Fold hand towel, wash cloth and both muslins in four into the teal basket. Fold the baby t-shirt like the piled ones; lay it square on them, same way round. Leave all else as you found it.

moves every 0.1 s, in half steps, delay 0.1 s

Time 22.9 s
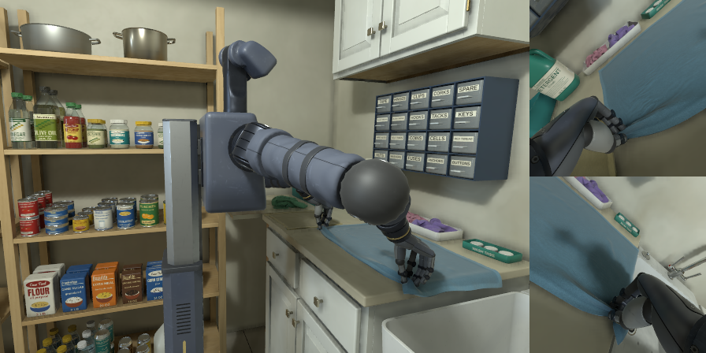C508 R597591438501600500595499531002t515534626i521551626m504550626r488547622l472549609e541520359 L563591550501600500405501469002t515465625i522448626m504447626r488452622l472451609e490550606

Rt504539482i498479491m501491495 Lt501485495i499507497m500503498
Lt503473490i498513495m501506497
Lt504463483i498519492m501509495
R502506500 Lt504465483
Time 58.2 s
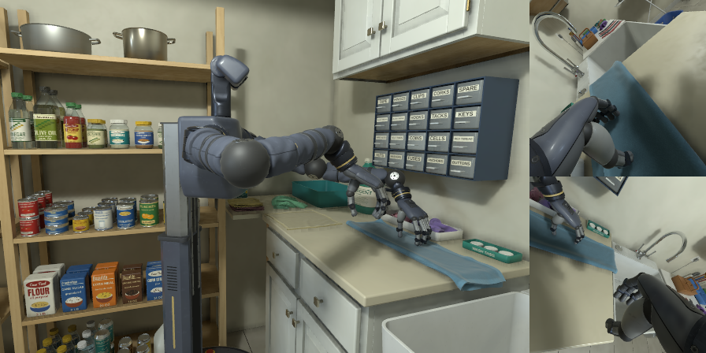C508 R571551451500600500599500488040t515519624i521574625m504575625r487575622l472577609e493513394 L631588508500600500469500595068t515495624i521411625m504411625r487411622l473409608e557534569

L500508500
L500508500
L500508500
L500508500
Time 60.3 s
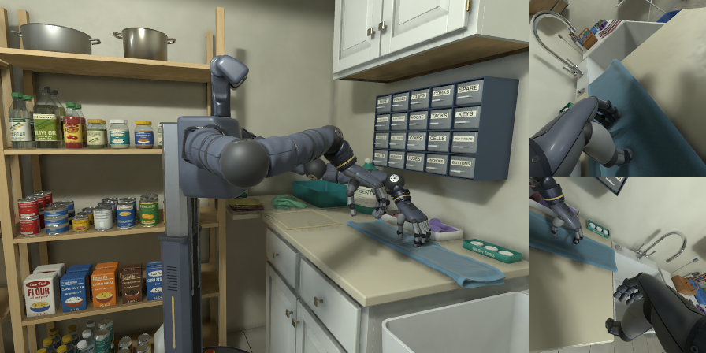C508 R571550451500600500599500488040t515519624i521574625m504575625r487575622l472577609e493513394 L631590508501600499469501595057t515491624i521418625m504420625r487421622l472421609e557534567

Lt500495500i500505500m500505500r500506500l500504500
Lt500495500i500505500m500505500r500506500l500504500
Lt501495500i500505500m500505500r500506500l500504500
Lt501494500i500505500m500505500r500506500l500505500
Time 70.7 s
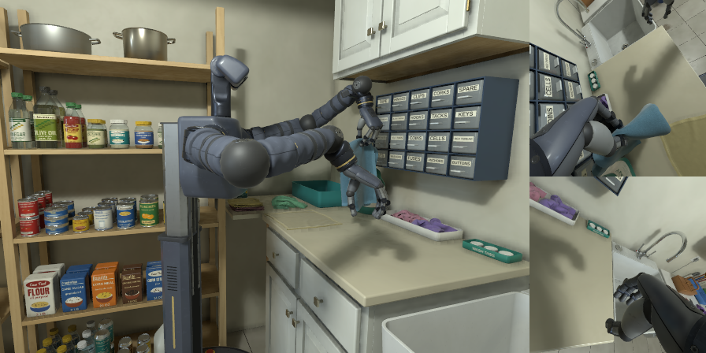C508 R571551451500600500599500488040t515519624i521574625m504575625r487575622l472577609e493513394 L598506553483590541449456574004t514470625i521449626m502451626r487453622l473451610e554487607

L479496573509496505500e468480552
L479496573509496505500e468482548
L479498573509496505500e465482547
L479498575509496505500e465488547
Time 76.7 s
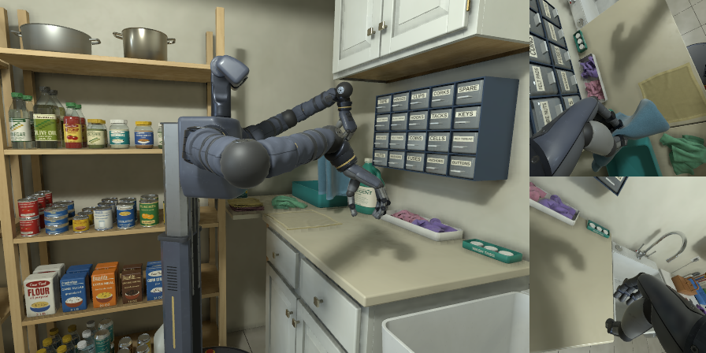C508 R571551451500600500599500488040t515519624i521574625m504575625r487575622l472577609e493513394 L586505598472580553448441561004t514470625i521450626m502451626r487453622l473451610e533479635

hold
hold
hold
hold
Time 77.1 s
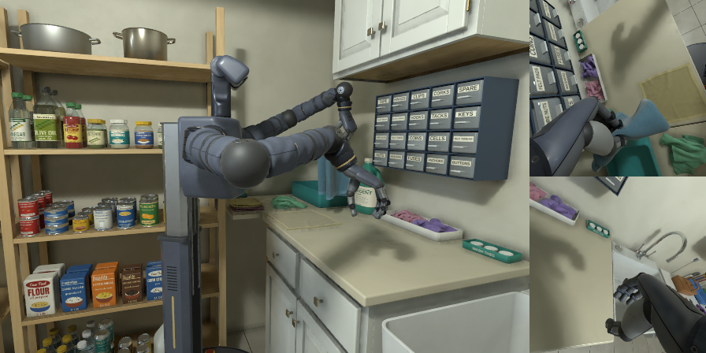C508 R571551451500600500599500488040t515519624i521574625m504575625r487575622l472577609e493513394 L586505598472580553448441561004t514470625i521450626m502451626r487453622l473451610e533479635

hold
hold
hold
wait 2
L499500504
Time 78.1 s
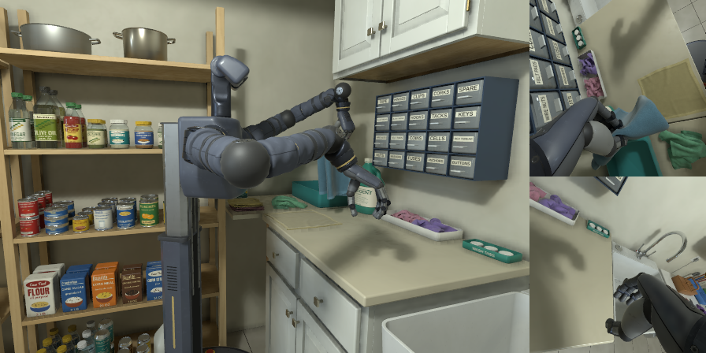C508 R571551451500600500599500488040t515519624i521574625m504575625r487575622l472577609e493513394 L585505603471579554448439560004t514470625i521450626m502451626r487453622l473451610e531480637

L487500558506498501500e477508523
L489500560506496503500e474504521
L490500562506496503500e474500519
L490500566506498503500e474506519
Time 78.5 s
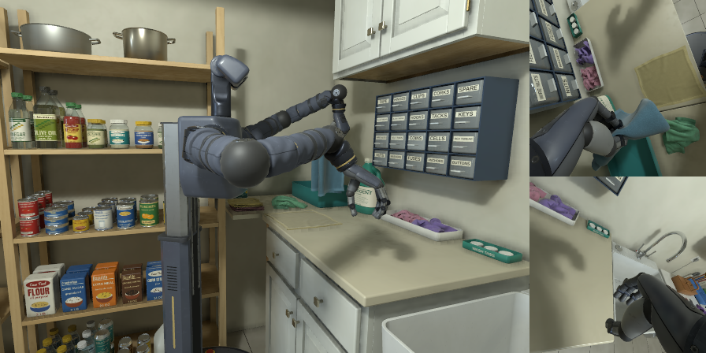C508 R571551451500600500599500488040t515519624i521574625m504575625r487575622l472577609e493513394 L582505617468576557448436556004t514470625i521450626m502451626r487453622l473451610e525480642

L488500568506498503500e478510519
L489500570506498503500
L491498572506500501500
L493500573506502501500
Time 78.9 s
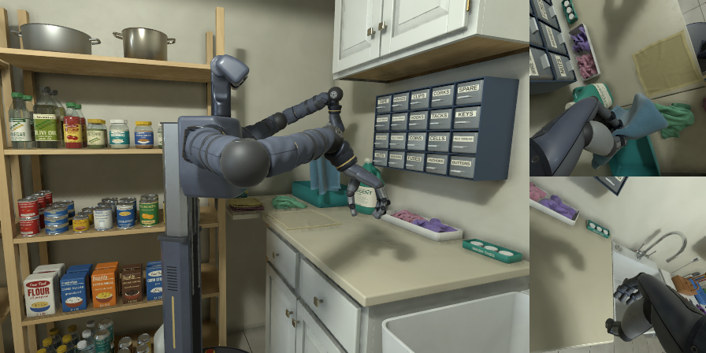C508 R571550451500600500599500488040t515519624i521574625m504575625r487575622l472577609e493513394 L579505632466573559448433553004t514470625i521450626m502451626r487453622l473451610e520482646

L495500575508506501500
L498500579508506501500
L500500581506506499500
L502500580506506499500
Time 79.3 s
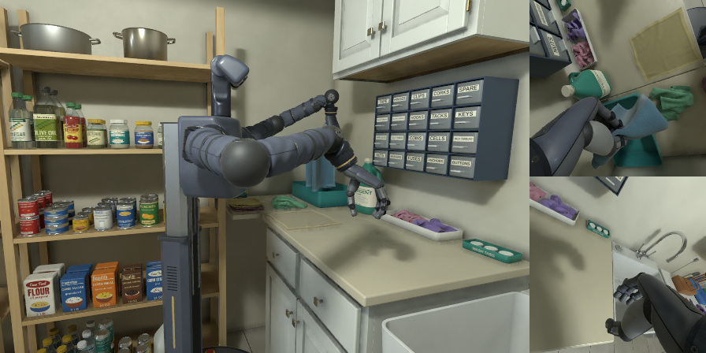C508 R571551451500600500599500488040t515519624i521574625m504575625r487575622l472577609e493513394 L579505649468570564450430552004t514470625i521450626m502451626r487453622l473451610e517486650

L504502580506506499500e489502505
L506502580506506501500e492496501
L506500580508506501500
L506502578508506499500
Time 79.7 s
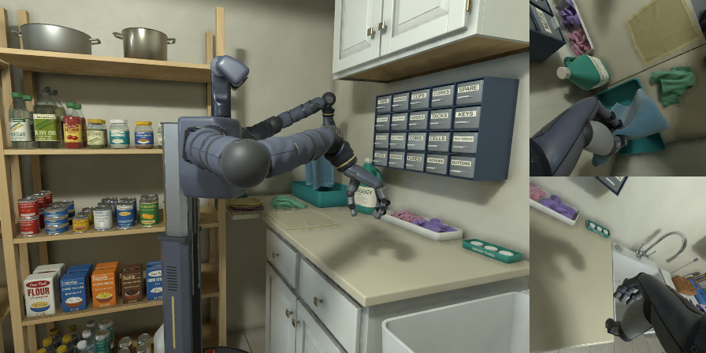C508 R571551451500600500599500488040t515519624i521574625m504575625r487575622l472577609e493513394 L580506667471568567453429551004t514470625i521450626m502451626r487453622l473451610e514487651

L506502578506506499500
L503502576506506499500
L503502572508506501500
L501504570508506501500
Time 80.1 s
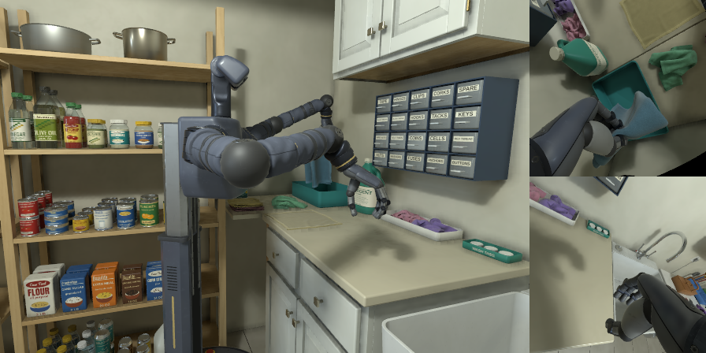C508 R571550451500600500599500488040t515519624i521574625m504575625r487575622l472577609e493513394 L581506684474565571454427551004t514470625i521450626m502451626r487453622l473451610e515487650

L500506566506506499500
L498512563504506498500
L497520561504506498500
L497528559504506498500
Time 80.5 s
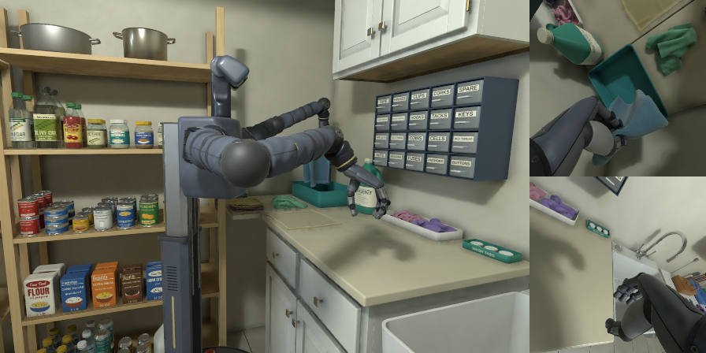C508 R571551451500600500599500488040t515519624i521574625m504575625r487575622l472577609e493513394 L581509698477563574456426550004t514470625i521450626m502451626r487453622l473451610e517487649

L497534555502506498500
L498538551502506500500
L498540549504504500500
L498538545504504498500
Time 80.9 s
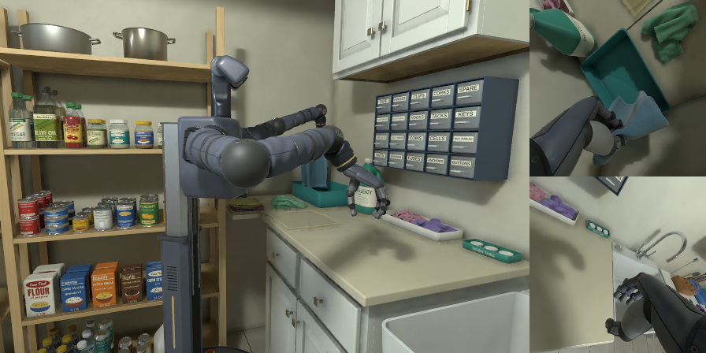C508 R571550451500600500599500488040t515519624i521574625m504575625r487575622l472577609e493513394 L580516710481563576458425551004t514470625i521450626m502451626r487453622l473451610e519489649

L495538541502504498500
L497532537502504498500
L499518522
hold
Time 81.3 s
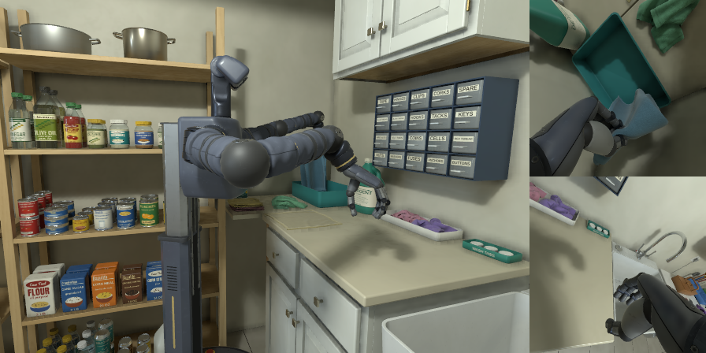C508 R571550451500600500599500488040t515519624i521574625m504575625r487575622l472577609e493513394 L580524719484562577458425551004t514470625i521450626m502451626r487453622l473451610e521491648

hold
hold
L498500500
hold
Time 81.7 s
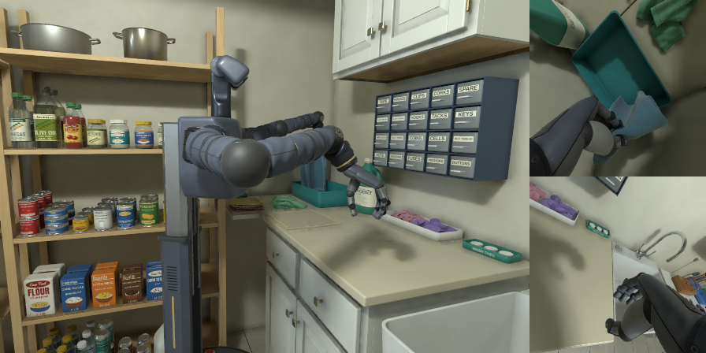C508 R571551451500600500599500488040t515519624i521574625m504575625r487575622l472577609e493513394 L580524719484562577458425551004t514469625i521450626m502451626r487453622l473451610e522492648

hold
hold
hold
hold
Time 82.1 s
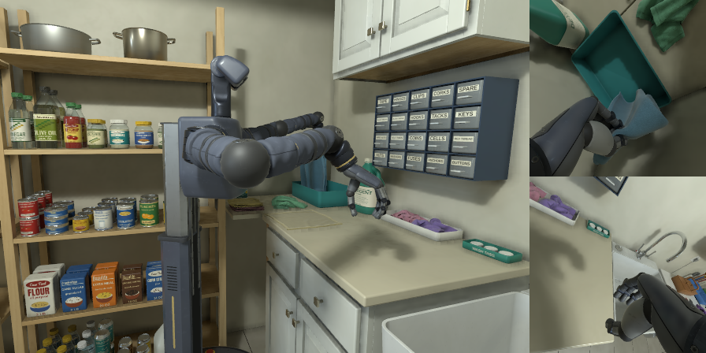C508 R571551451500600500599500488040t515519624i521574625m504575625r487575622l472577609e493513394 L580524719484562577458425551004t514469625i521450626m502451626r487453622l473451610e522492648

hold
hold
hold
hold
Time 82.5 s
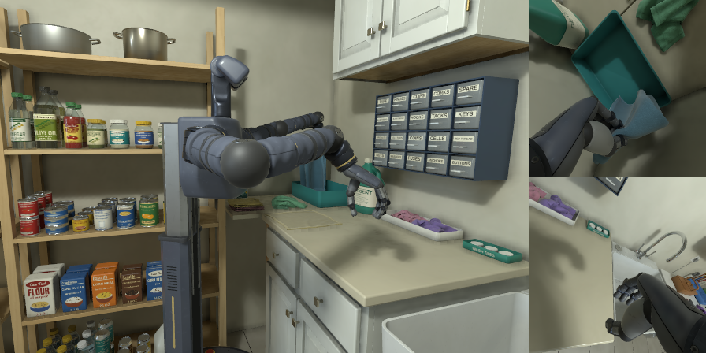C508 R571551451500600500599500488040t515519624i521574625m504575625r487575622l472577609e493513394 L580524719484562577458425551004t514469625i521450626m502451626r487453622l473451610e522492648

hold
hold
hold
hold
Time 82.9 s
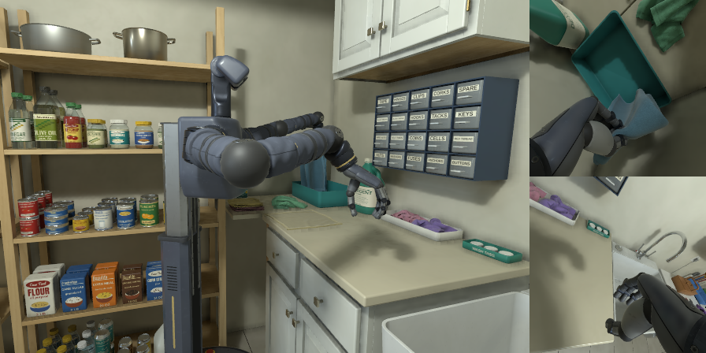C508 R571551451500600500599500488040t515519624i521574625m504575625r487575622l472577609e493513394 L580524719484562577458425551004t514469625i521450626m502451626r487453622l473451610e522492648

hold
hold
hold
hold
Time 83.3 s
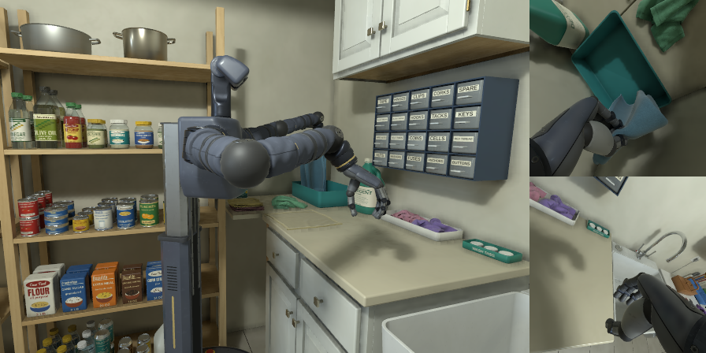C508 R571551451500600500599500488040t515519624i521574625m504575625r487575622l472577609e493513394 L580524719484562577458425551004t514469625i521450626m502451626r487453622l473451610e522492648

hold
hold
hold
hold
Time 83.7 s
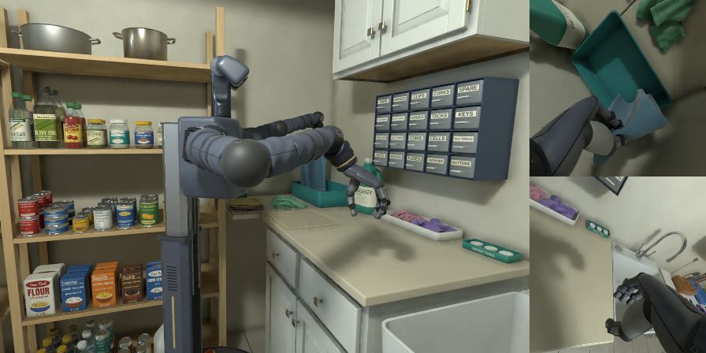C508 R571551451500600500599500488040t515519624i521574625m504575625r487575622l472577609e493513394 L580524719484562577458425551004t514469625i521450626m502451626r487453622l473451610e522492648

hold
L503506492500502500500
L506514483498502500500
L505518479498502500500
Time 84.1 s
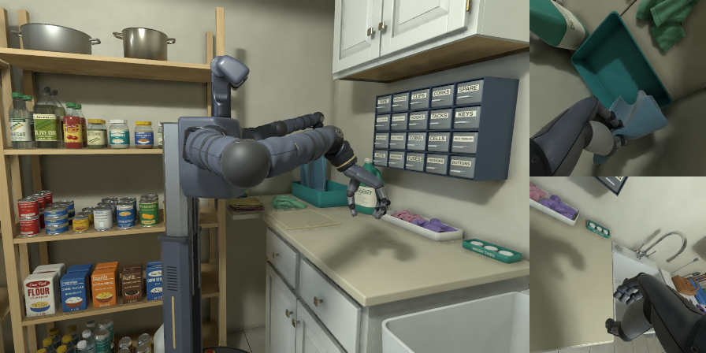C508 R571551451500600500599500488040t515519624i521574625m504575625r487575622l472577609e493513394 L580526718485562577458425552004t514469625i521450626m502451626r487453622l473451610e521492649

L505520477498502500500
L505520477496502499500t505461483
L507522477496502499500
L507524475496502500500
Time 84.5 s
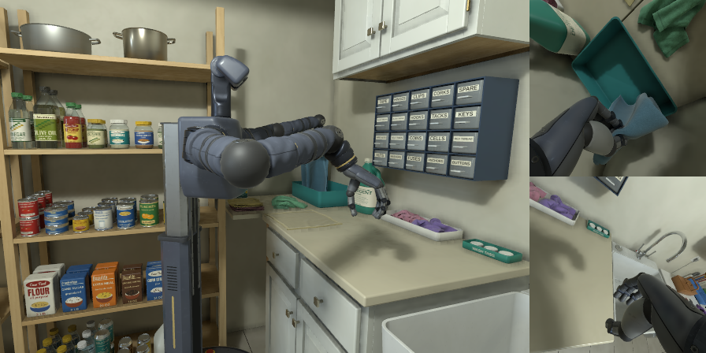C508 R571551451500600500599500488040t515519624i521574625m504575625r487575622l472577609e493513394 L581530713486564575459427554004t514469625i521449626m502451626r487453622l473451610e517495651

L507526475496502500500
L507526477494502499500e489504505
L507528477494504497500
L505530477494502497500
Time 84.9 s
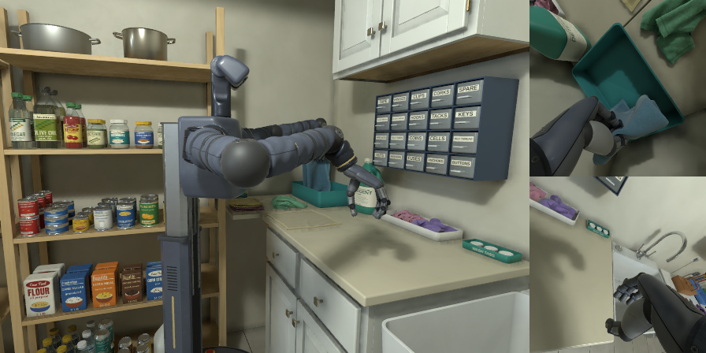C508 R571550451500600500599500488040t515519624i521574625m504575625r487575622l472577609e493513394 L583536708487567573460429558004t514469625i521449626m502451626r487453622l473451610e515497653

L505532477492502499500
L507532477490504499500
L507534477492504499500
L505534477492502497500
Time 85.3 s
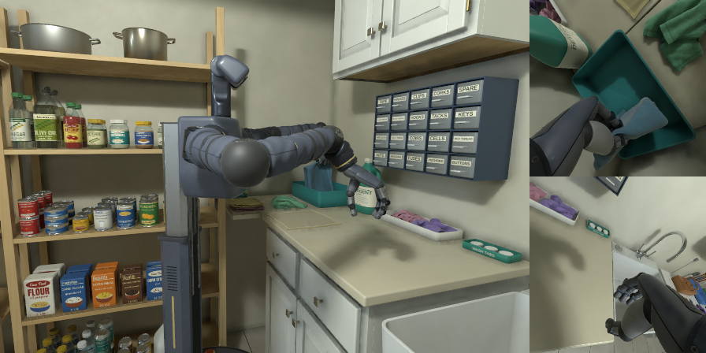C508 R571551451500600500599500488040t515519624i521574625m504575625r487575622l472577609e493513394 L585543703490571569460433563004t514469625i521449626m502451626r487453622l473451610e513499654

L505534477490502497500
L505536477490502497500
L507536477492504497500
L507536477492504499500
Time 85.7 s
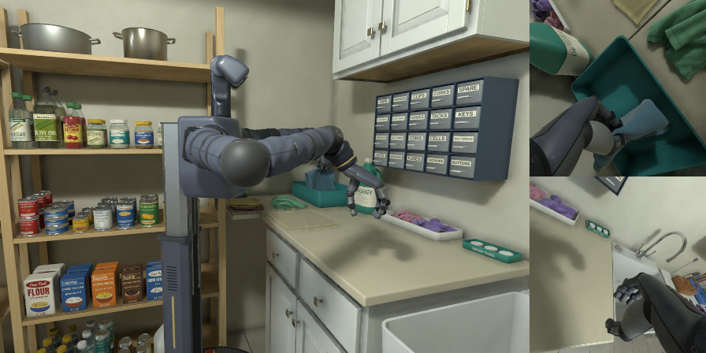C508 R571550451500600500599500488040t515519624i521574625m504575625r487575622l472577609e493513394 L586551698492576565460438568004t514468625i521448626m502450626r487453622l473451610e512501655

L507534477490502499500
L507534475490502497500
L507532475489504495500
L507532475488504498500
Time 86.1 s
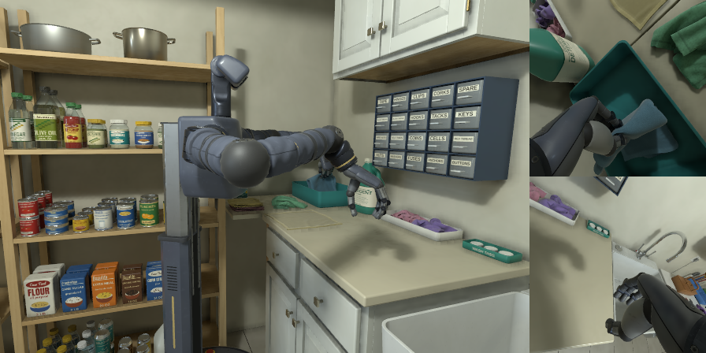C508 R571551451500600500599500488040t515519624i521574625m504575625r487575622l472577609e493513394 L588559692494580559461444573004t515468625i521448626m502450626r487453622l473451610e512503655

L507530475488502498500
L507530475488502498500
L507530475487502496500m504512494
L507528475487504496500
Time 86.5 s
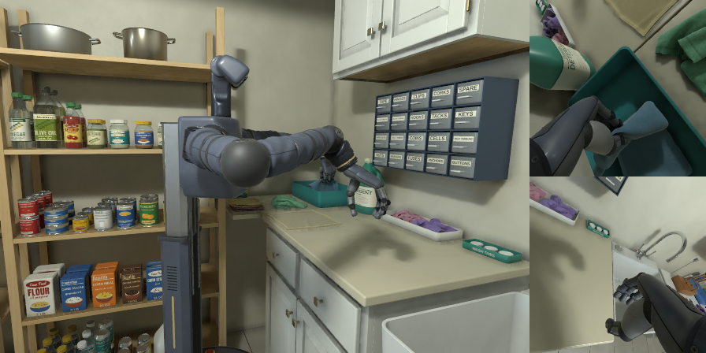C508 R571551451500600500599500488040t515519624i521574625m504575625r487575622l472577609e493513394 L590566687497585552461451578003t515468625i521448626m501450627r487453622l473451610e513505655

L507528477488504498500
L507528477490502497500
L507526475490502497500
L507524475490502497500
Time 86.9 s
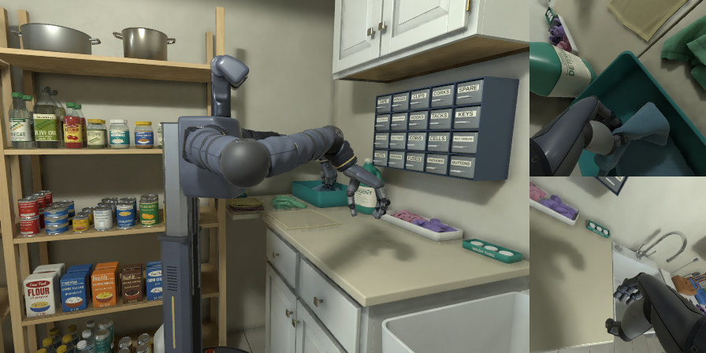C508 R571551451500600500599500488040t515519624i521574625m504575625r487575622l472577609e493513394 L592573681500589545462459583003t515467625i521447626m501450627r487453622l473451610e514506654

L507522477490502497500
L505522479490502497500
L506520481492502497500
Re500500498 L506520481492502497500e508498497
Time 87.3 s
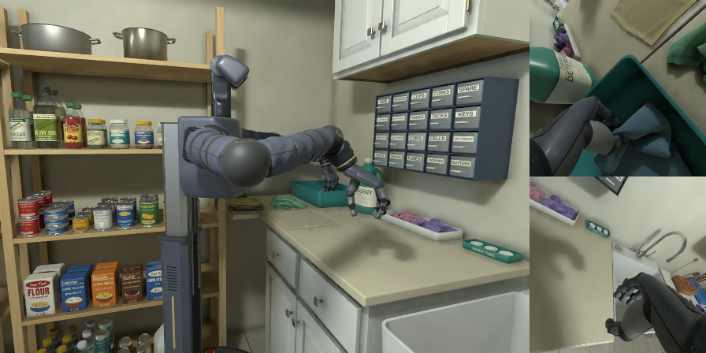C508 R571551451500600500599500488040t515519624i521574625m504575625r487575622l472577609e493513394 L593578676502592538463466586003t515467625i521447626m501450627r487453622l473451610e515508654

L506516481492502497500
L503508490
hold
hold
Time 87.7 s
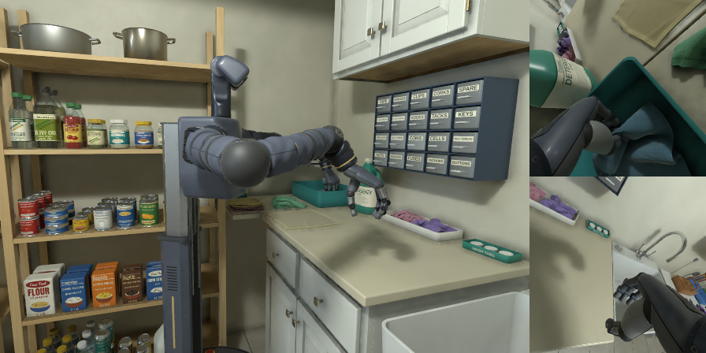C508 R571551451500600500599500488040t515519624i521574625m504575625r487575622l472577609e493513394 L594581673504594534463470588003t515467625i521447626m501450627r487453622l473451610e516508653

hold
hold
L503504496492502497500
L505508491483504496500
L507510489481504494500
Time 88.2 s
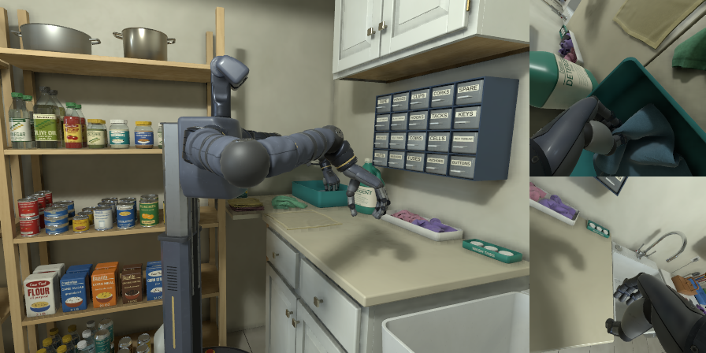C508 R571551451500600500599500488040t515519624i521574625m504575625r487575622l472577609e493513394 L595581672506595530464474589003t515467625i521447626m501450627r487453622l473451610e517508653

L507510491483502494500i497524489
L505506495489500495500
L502502498496500499500i497524489
hold
